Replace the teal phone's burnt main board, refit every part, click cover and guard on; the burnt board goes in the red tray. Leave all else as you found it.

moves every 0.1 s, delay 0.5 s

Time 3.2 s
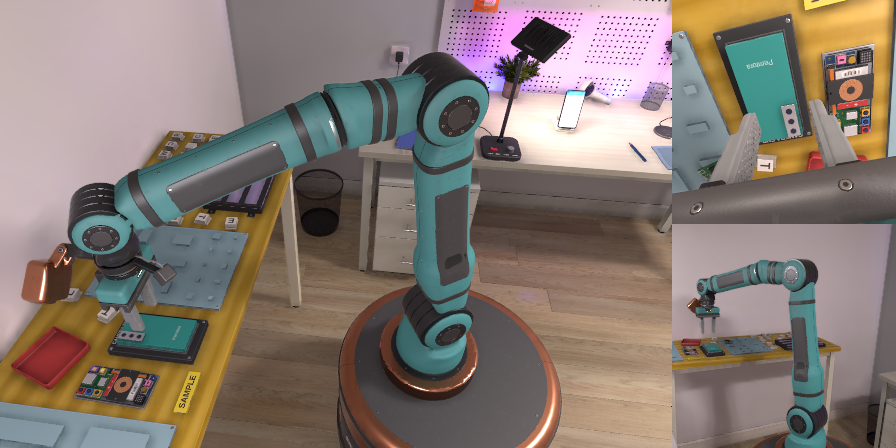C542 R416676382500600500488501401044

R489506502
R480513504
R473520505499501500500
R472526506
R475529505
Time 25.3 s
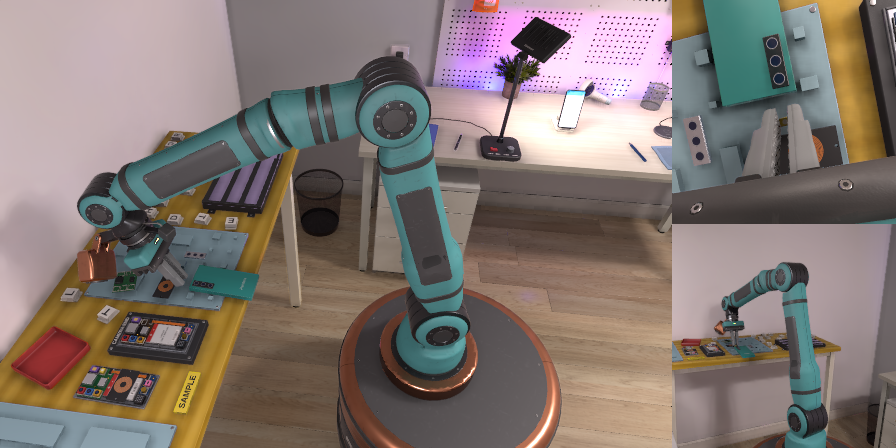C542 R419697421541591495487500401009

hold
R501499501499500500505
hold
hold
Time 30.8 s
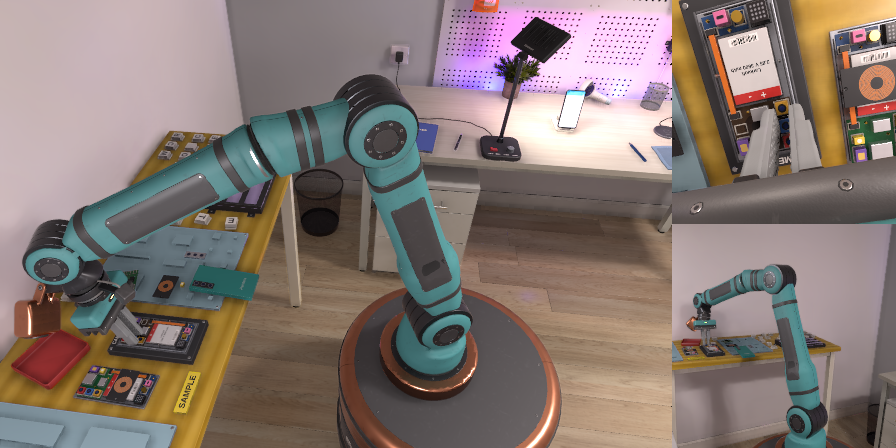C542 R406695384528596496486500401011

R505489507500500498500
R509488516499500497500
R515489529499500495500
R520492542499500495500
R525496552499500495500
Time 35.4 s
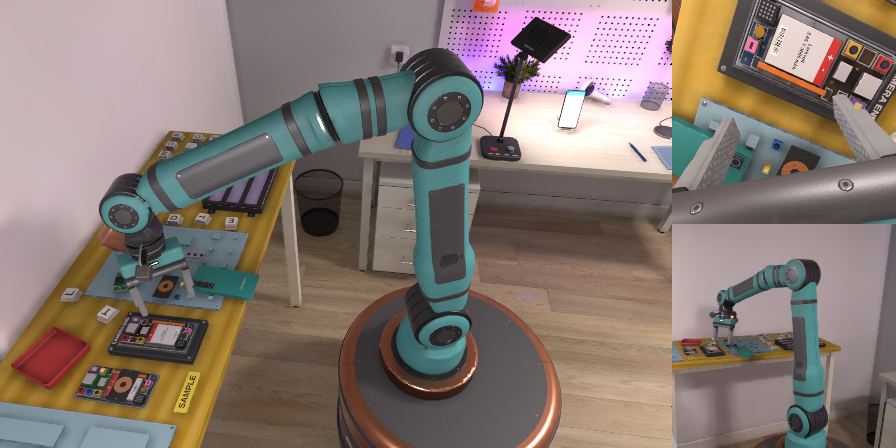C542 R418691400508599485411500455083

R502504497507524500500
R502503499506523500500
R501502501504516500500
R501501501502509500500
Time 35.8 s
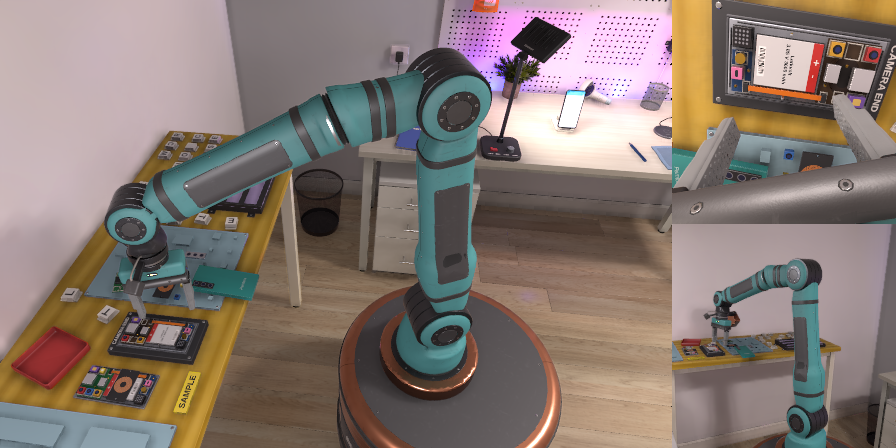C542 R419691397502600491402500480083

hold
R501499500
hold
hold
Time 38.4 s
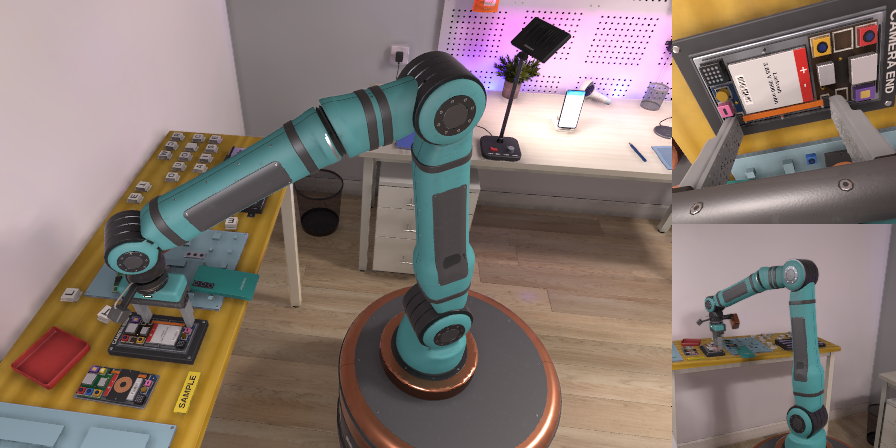C542 R419696395501600509401500513077

hold
hold
R502497500501499509500
R502495500502499515500
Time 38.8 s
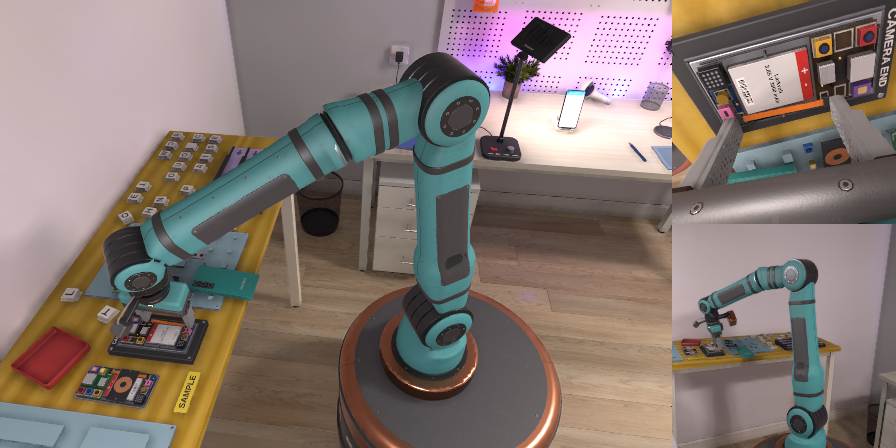C542 R419695394495597522401492512077

R503495500502499516500
R502496500501499510500
R501496500
R501494501
R501494501
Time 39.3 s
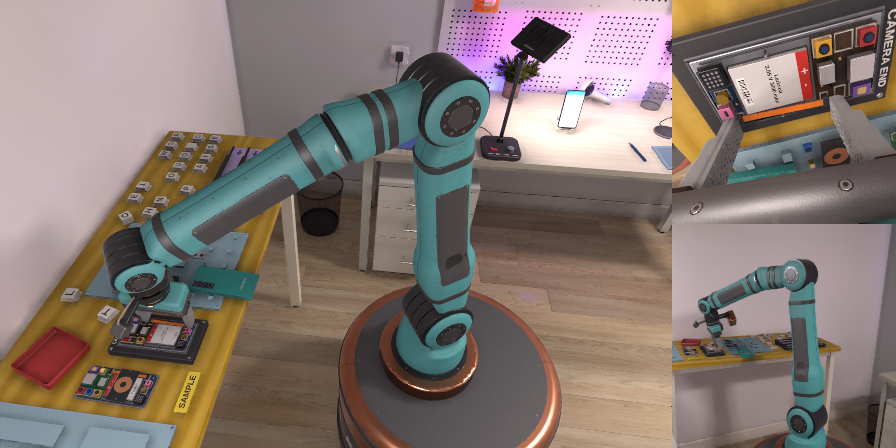C542 R419695394494597522401491512077

hold
hold
hold
R501495500
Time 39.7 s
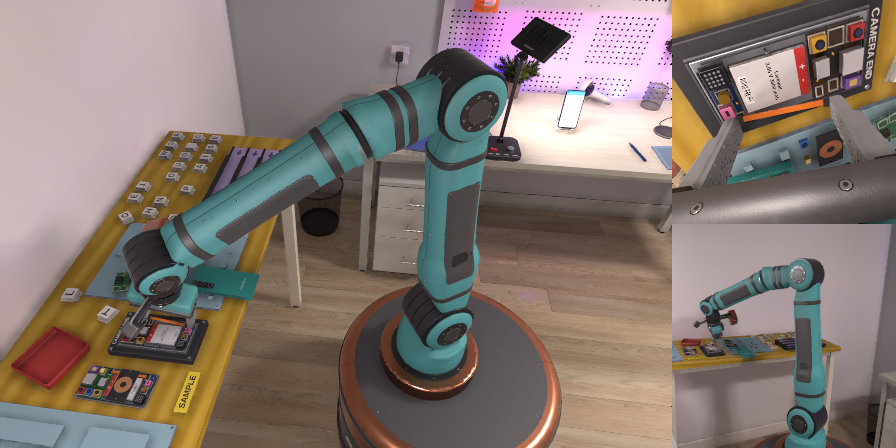C542 R419694394480595524403477510077

R501492502
R497491508498500499500
R491492516496500497500
R482495528494500496500
R475497538494500495500
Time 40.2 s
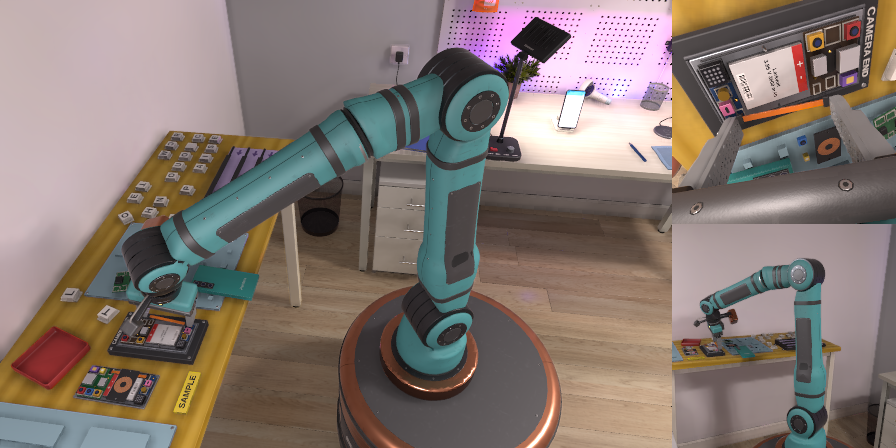C542 R419693394480595524403477510077

R469498547494500495500
R466498553494500495500
R464498555494500495500
R463499557494500495500
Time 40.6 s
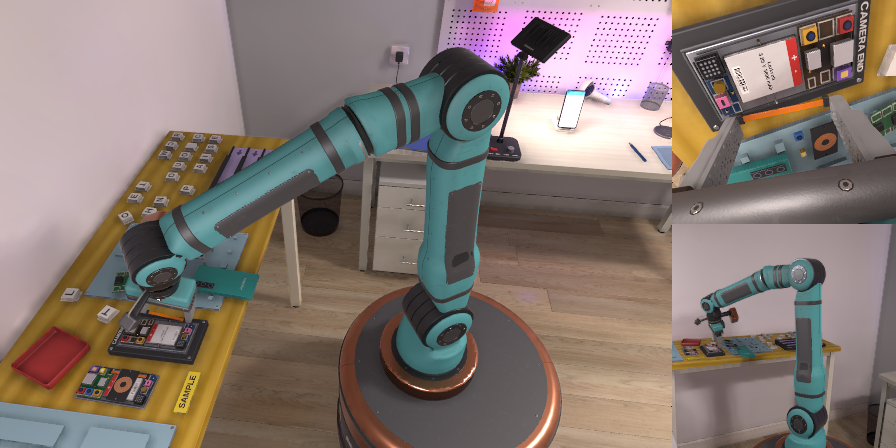C542 R418691396481596522403478511077

R463500557494500496500
R464503556494501496500
R469509549494501496500
R475515539494501495500
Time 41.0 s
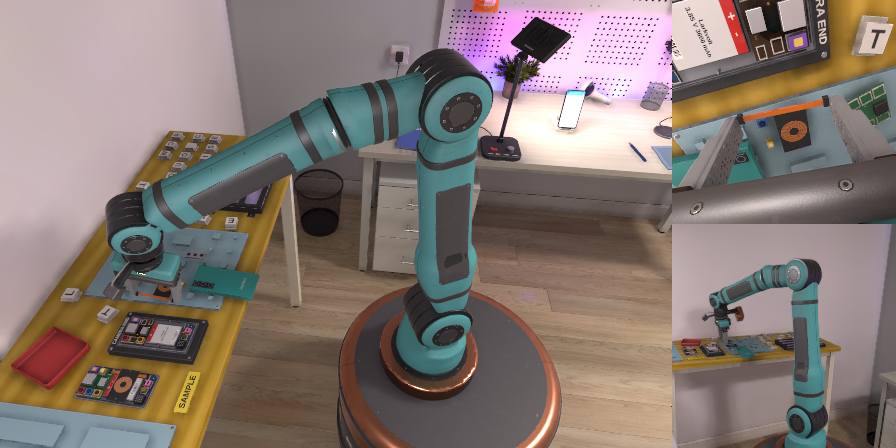C542 R409690409487598516402485512077

R484519526495500495500
R492519514495500495500
R497515506
R500511502
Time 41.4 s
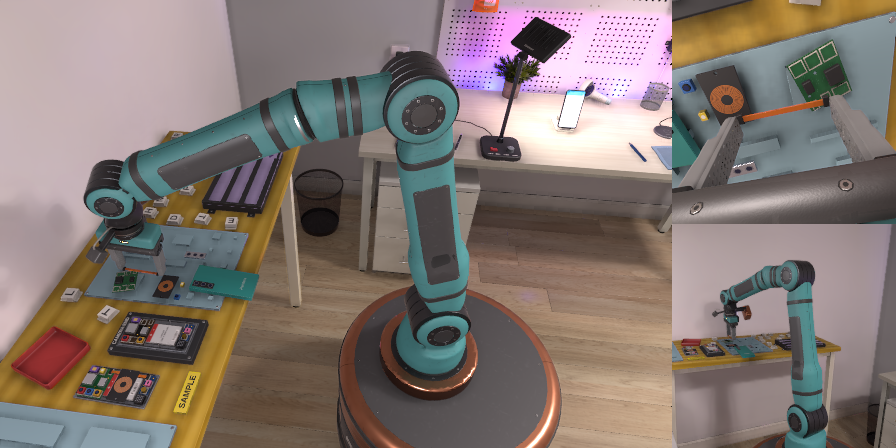C542 R397691426493599509401492513077

R500507501
R501504501
hold
hold
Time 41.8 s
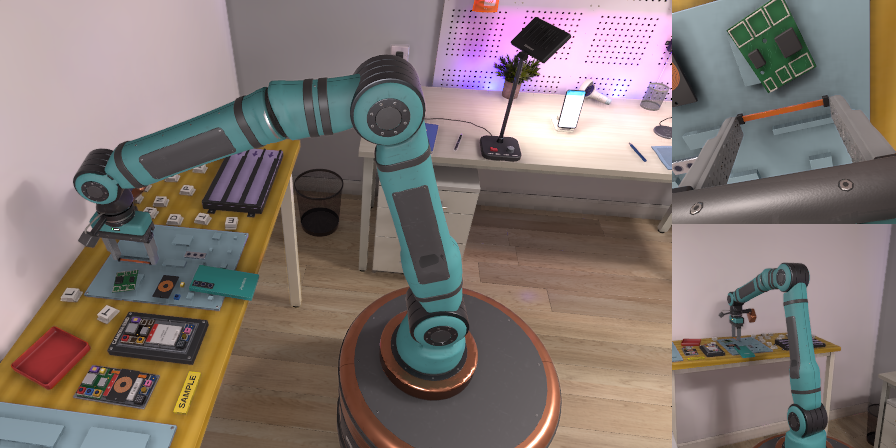C542 R390696436499600502401498513077

R501499500
hold
hold
R501499500499500500505
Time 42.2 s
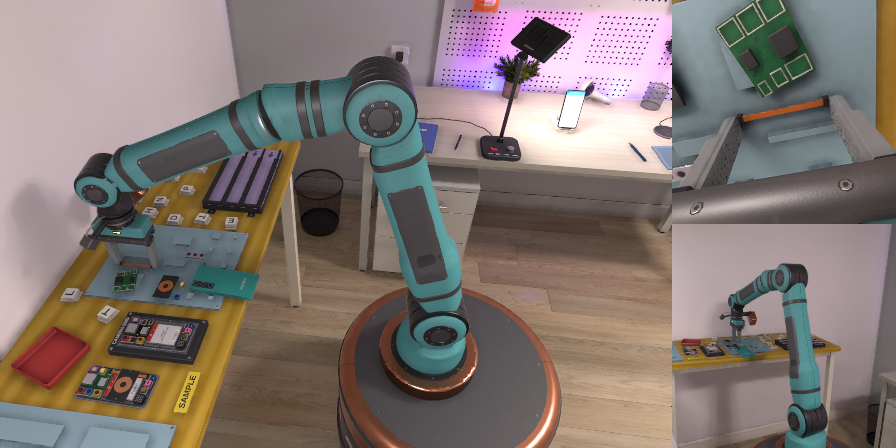C542 R389700437500600501401500513077

hold
hold
hold
R501497501
R501495501
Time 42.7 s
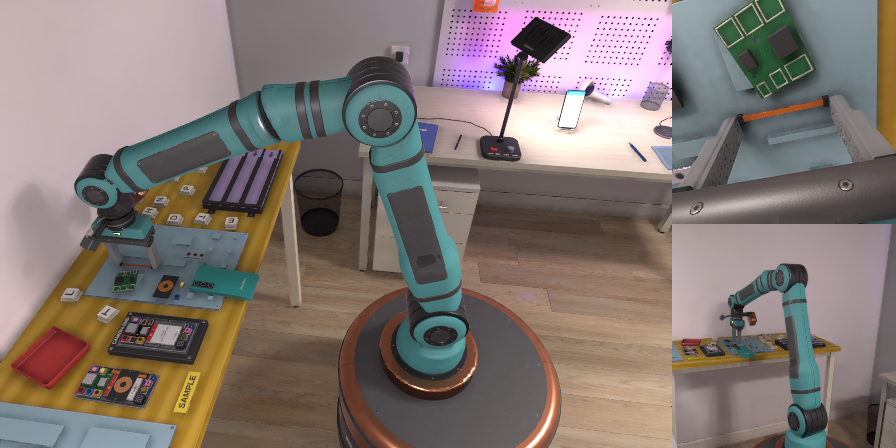C542 R389700437500600501401500514078

R501492501
R501489500
R501485498500498500500
R499480496500494500500
R496478488500490500500
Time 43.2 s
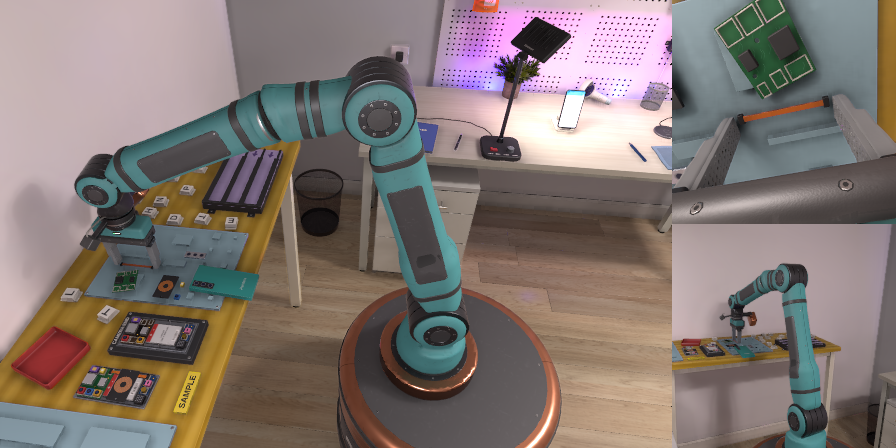C542 R389700437500600500401500513082

R492479477500488500500
R489487468500487500460
R488496465500487500460
R490506470500487500460
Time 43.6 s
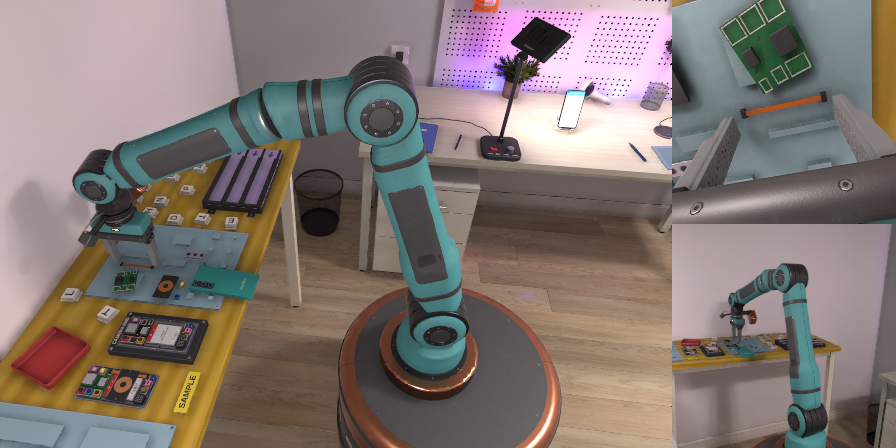C542 R389697437500600500401500513082

R493510479500487501465
R496510488500489501500
R499506495
hold
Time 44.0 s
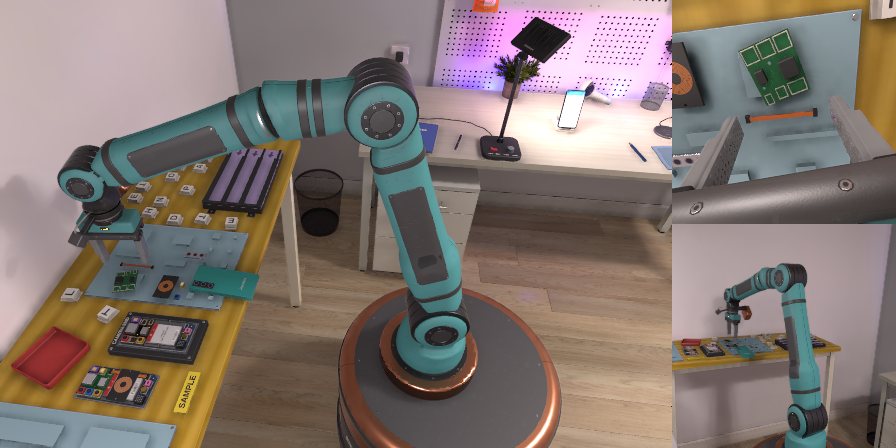C542 R387691430500600500400500500065

hold
hold
hold
hold
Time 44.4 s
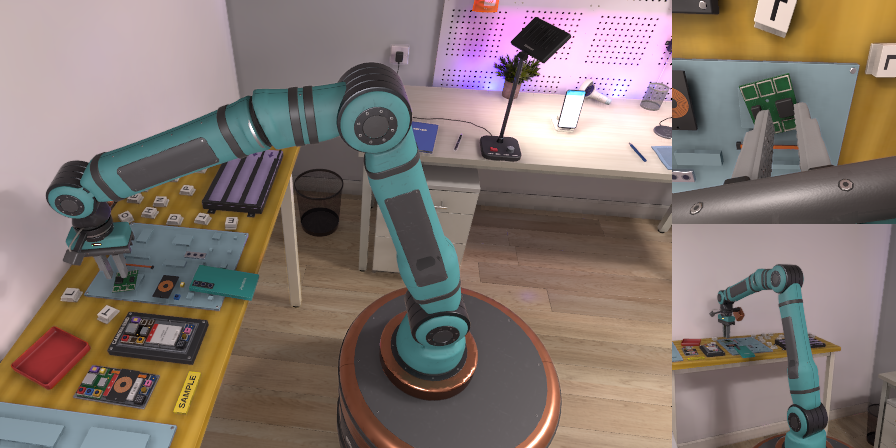C542 R384694423500600501401500486020

R501501501
R500503502
R500506502
R500506501
R501505501
R501503500
hold
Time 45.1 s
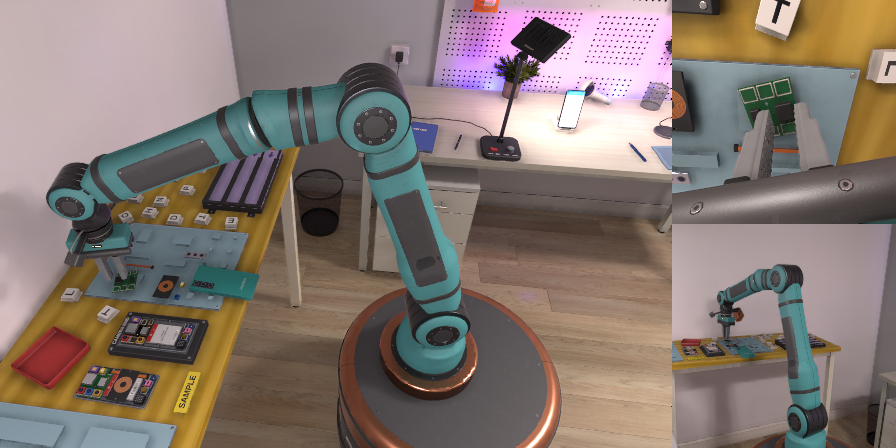C542 R384695422500600501401500485020

hold
hold
R502499501
hold
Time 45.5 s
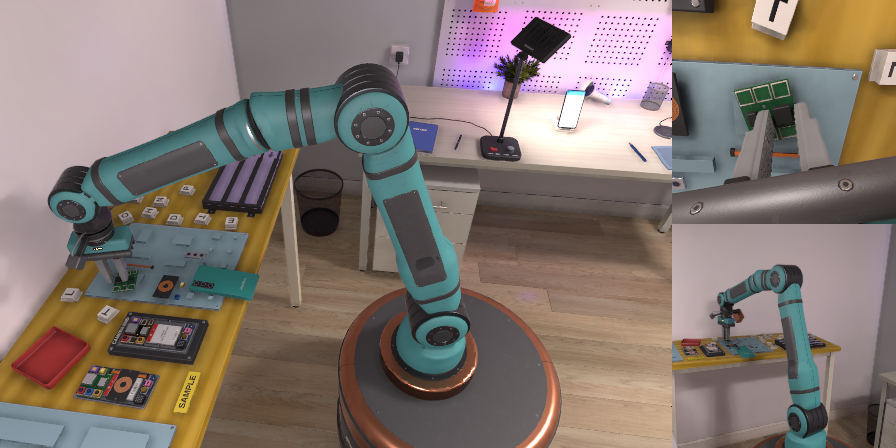C542 R384697423500600501401500485020

hold
hold
R501498500500499500492
hold
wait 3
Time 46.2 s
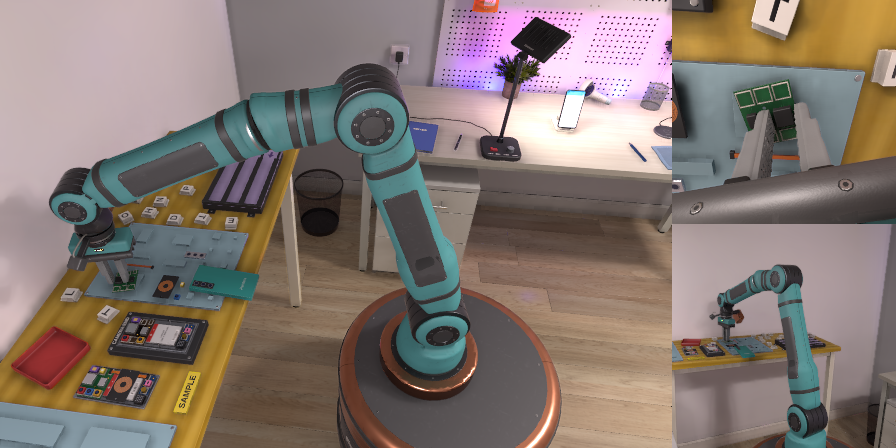C542 R384698423500600501401500485020

R501497501499501500496
R502495501499502500500
R505494501500508500500
R509494502500516500500
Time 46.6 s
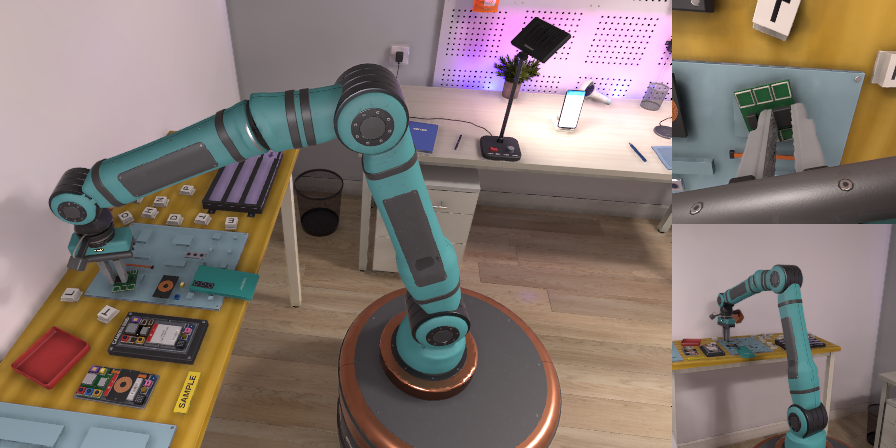C542 R384698423500600501401500484015

R512496502500522500500
R512499502500524500500
R508502502500518500500
R504503501
R502503501
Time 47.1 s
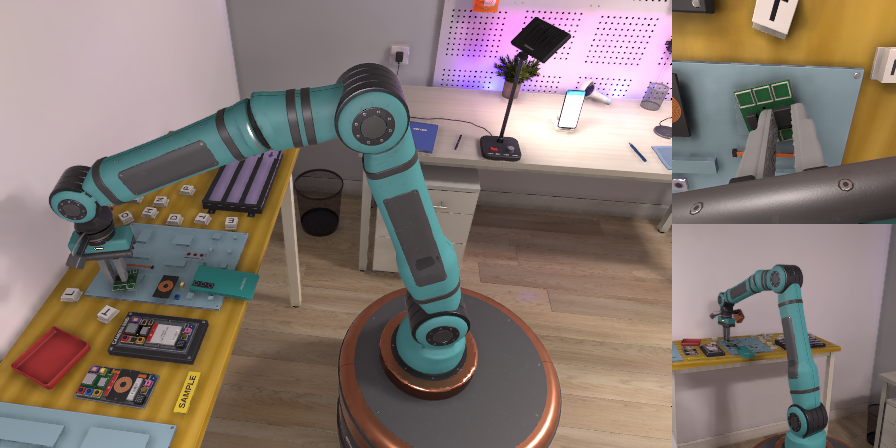C542 R384697423500600500401500488015

hold
hold
hold
R501499500
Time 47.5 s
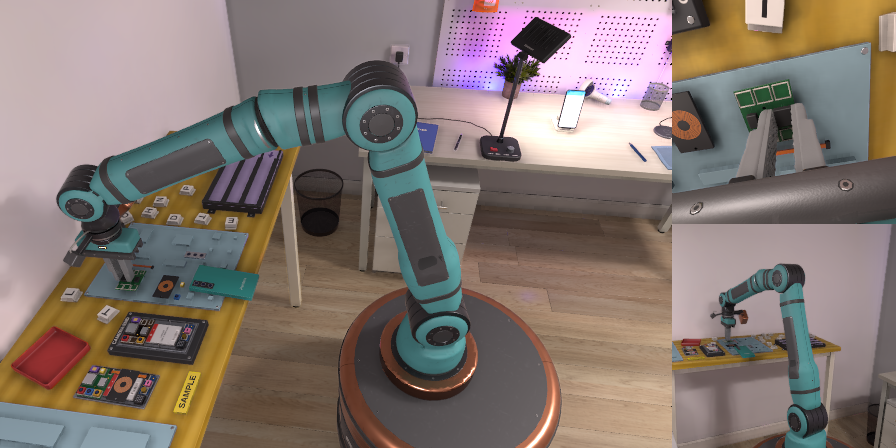C542 R388697423500600500401500512015

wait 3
R501499500500500500510
R501499500500500500505
hold
R501496501
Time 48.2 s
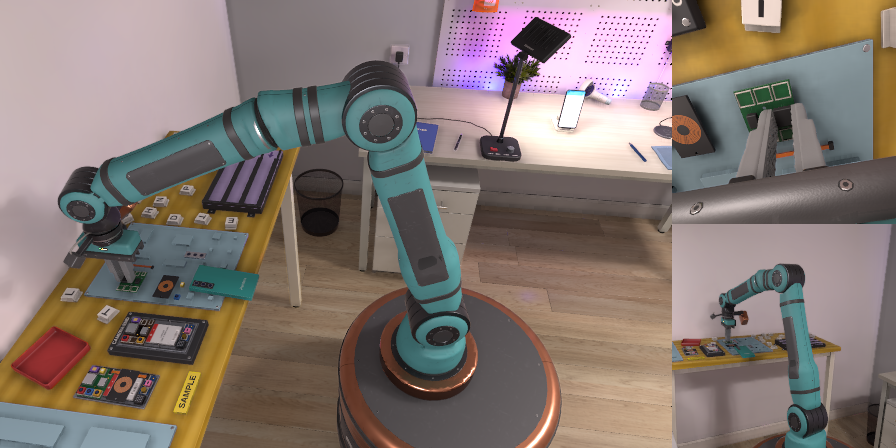C542 R388698423500600500401500513015

R501494501
R501490501
R502487500
R504484495
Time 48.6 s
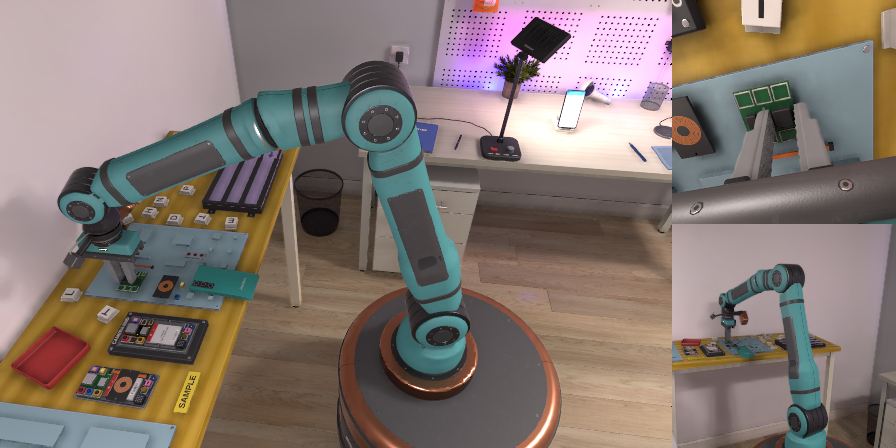C542 R388698423500600501401500513020

R508482488
R515483475
R521486464500500500494
R527491454
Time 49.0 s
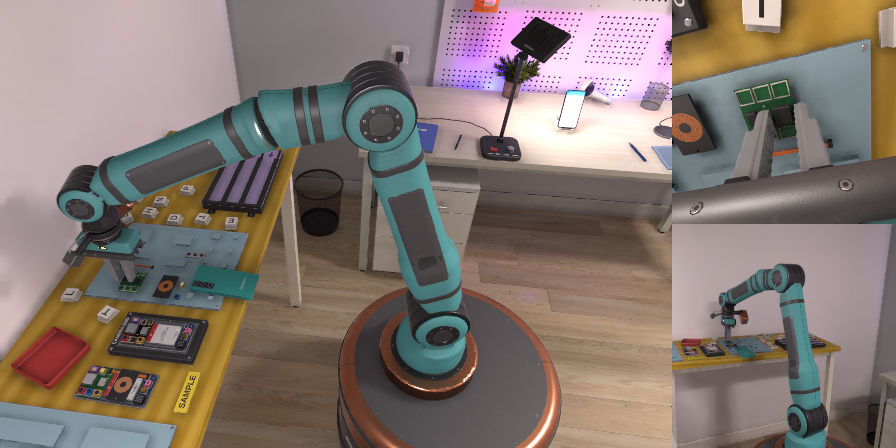C542 R388697423500600501401500513020

R530495450
R532498447499500500500
R531499448
R528501452
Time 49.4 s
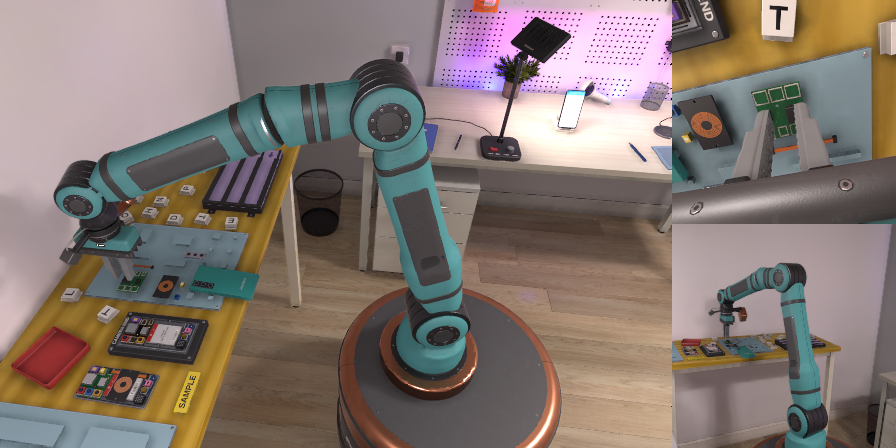C542 R390692419500600501401500513019

R524502459
R519505469
R514507479
R508505488
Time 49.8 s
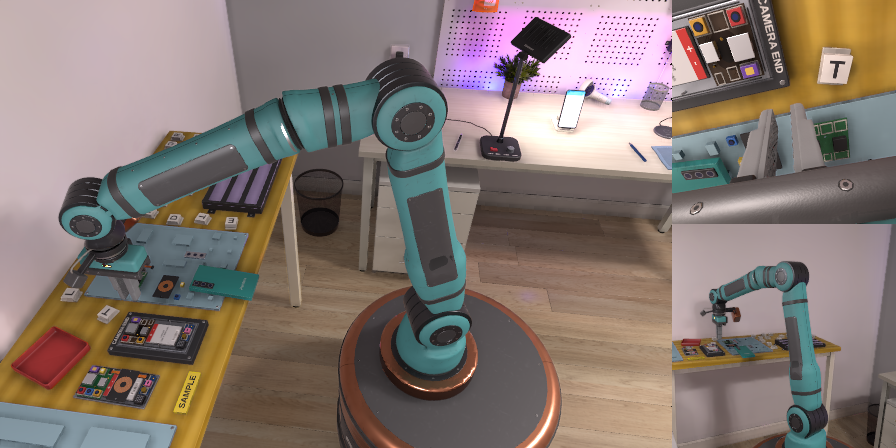C542 R399690403500600501401500513014

hold
hold
hold
hold
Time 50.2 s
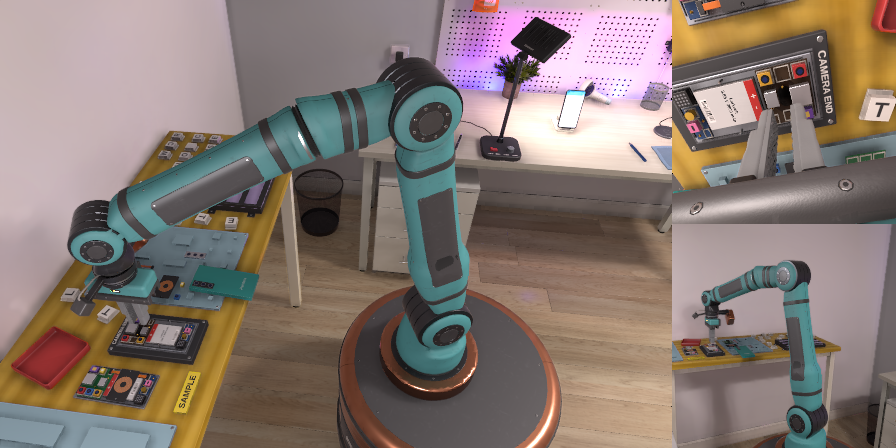C542 R407692391500600500401500513014

R501501501
R501503502
R501505502
R501506501
R501505500
R501504500
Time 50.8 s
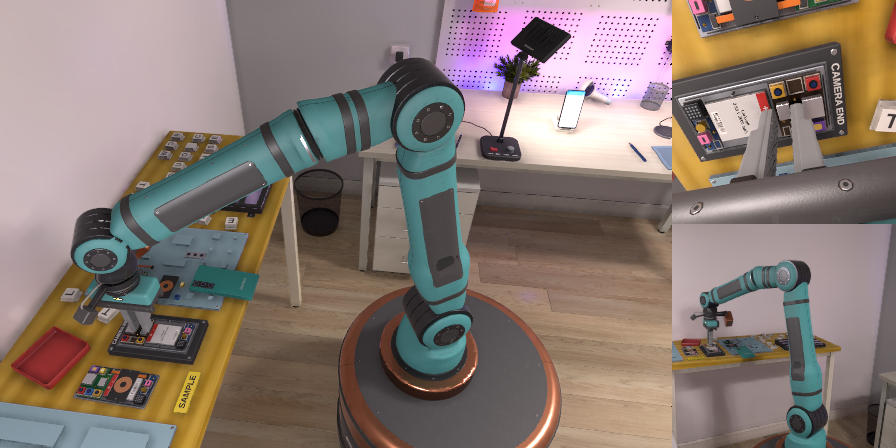C542 R408693388500600500401500513014

hold
hold
hold
hold
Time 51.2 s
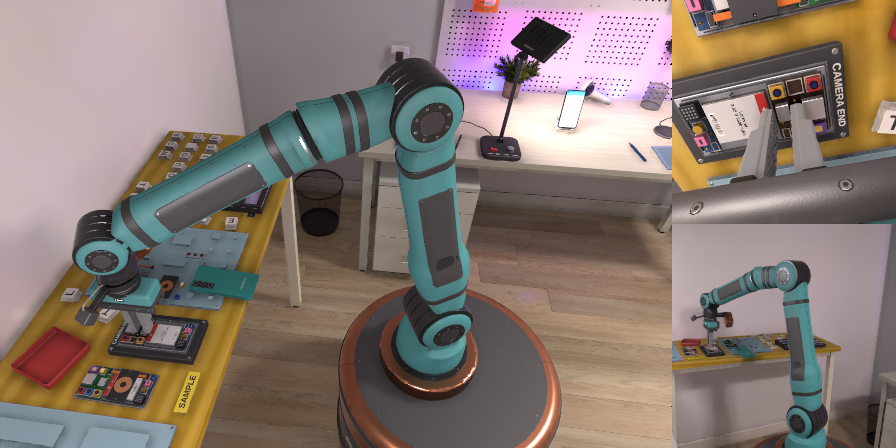C542 R408695389500600500401500513014

R501498501500500500495
hold
hold
hold
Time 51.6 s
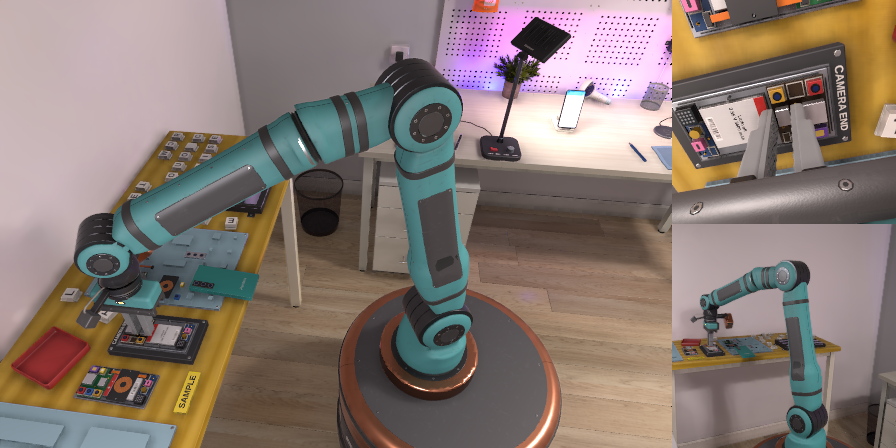C542 R408696389500600500401500513014

R501498500500500500497
R501498499
hold
R501497501
hold
R501496500
hold
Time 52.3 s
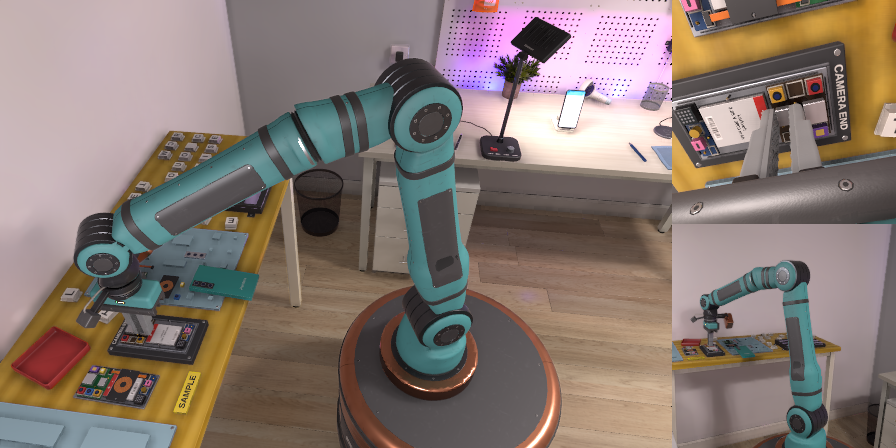C542 R408696389500600500401500513011

R501496501
hold
R501496500
hold
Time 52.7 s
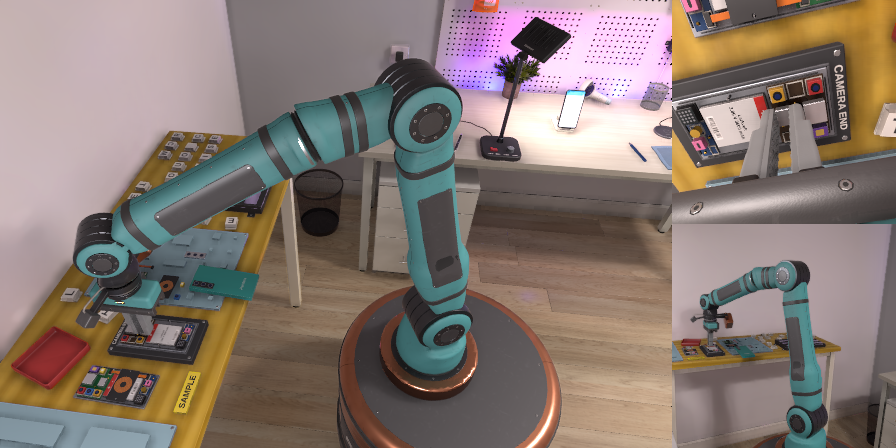C542 R408696389500600500401500513011

R501497500
R501497501
R501497501
hold
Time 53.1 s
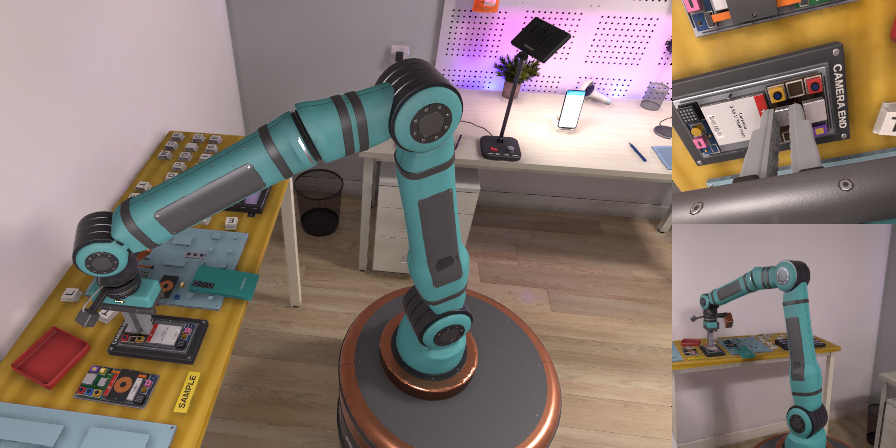C542 R408695389500600500401500513011

hold
hold
R501500500
R501501500
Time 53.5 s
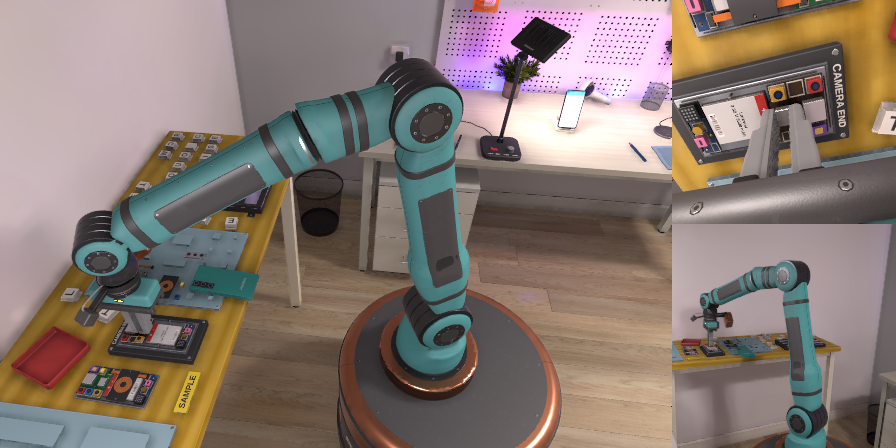C542 R408694389500600500401500513011

hold
R502499501
hold
R501498500
R501497500
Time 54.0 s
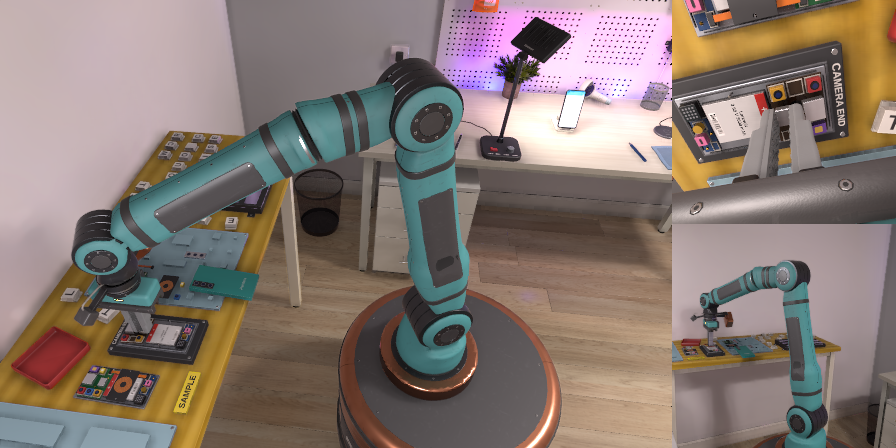C542 R408694389500600500401500513011

hold
R501496501
hold
R501497501
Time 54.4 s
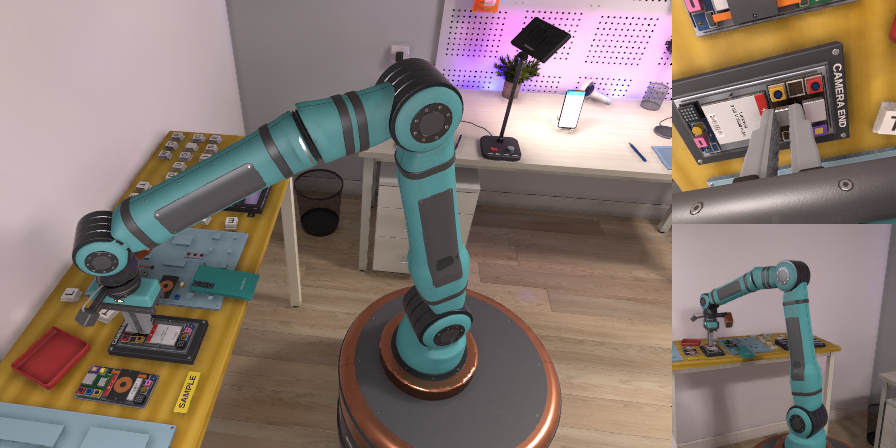C542 R408695389500600500401500513011

hold
hold
hold
hold
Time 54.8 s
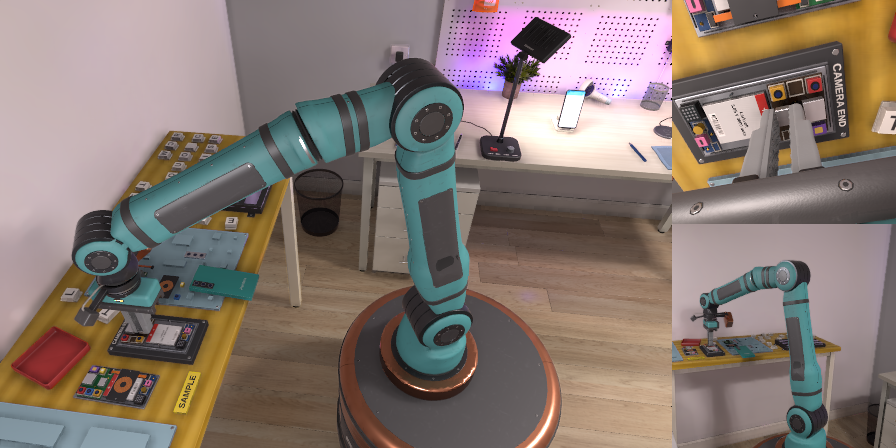C542 R408694389500600500401500513011

R501495500
R501492502
R498490509
R494490519
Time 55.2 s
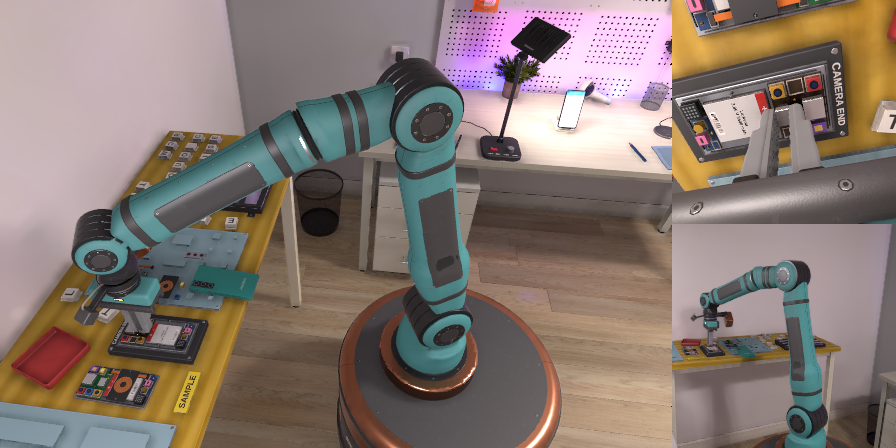C542 R408694389500600500401500513011

R488491533
R482493546
R478496558
R476498564
R477503561
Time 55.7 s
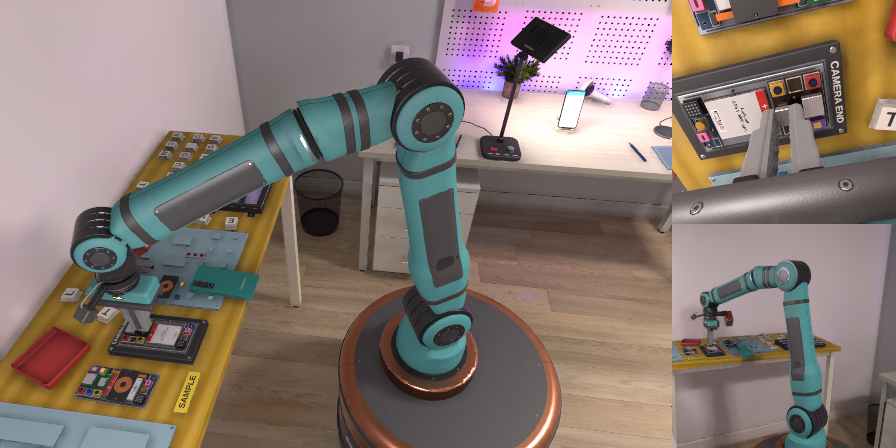C542 R408692389500600500401500513011

R480506553
R486510539
R491512526
R496510514
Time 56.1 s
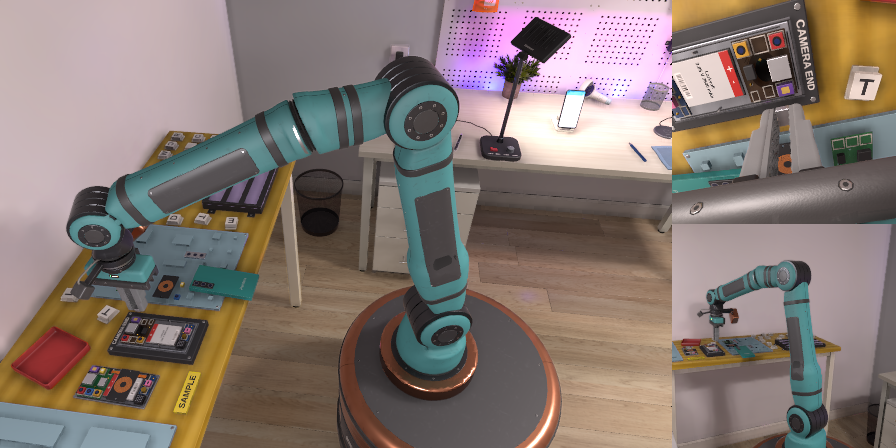C542 R403690401500600500401500513011

hold
hold
hold
hold
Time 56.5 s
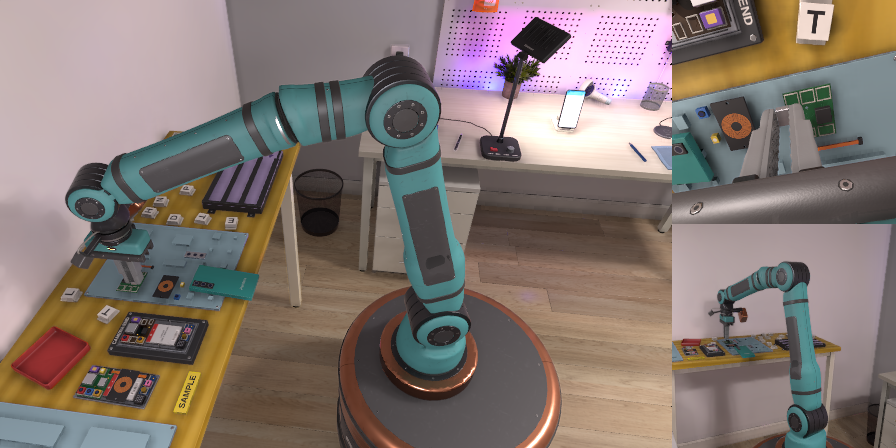C542 R395692419501600500401501513011

hold
R502500500
R502501500
R502502500
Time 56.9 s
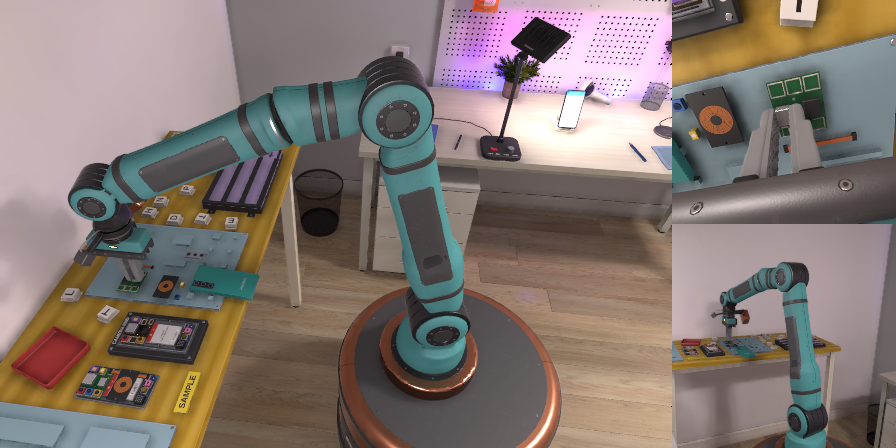C542 R394695422500600500401500513011

hold
R501501501
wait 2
R501499500
hold
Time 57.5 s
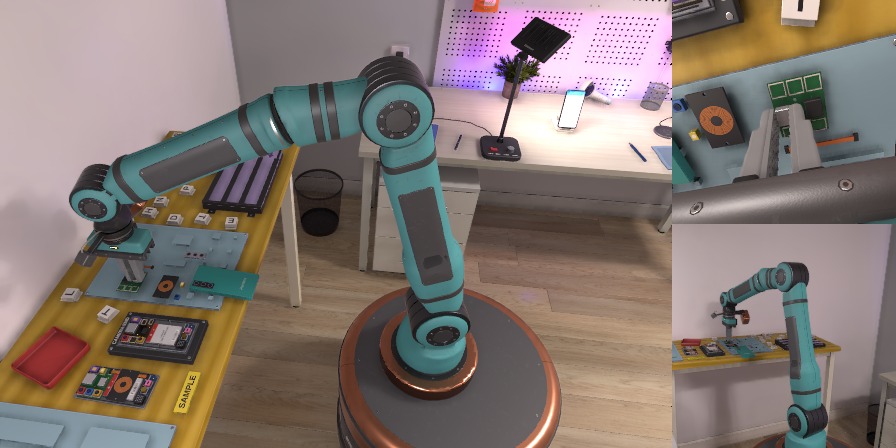C542 R394696422500600500401500513011

hold
hold
R501499501500500500510
R501499501500500500504
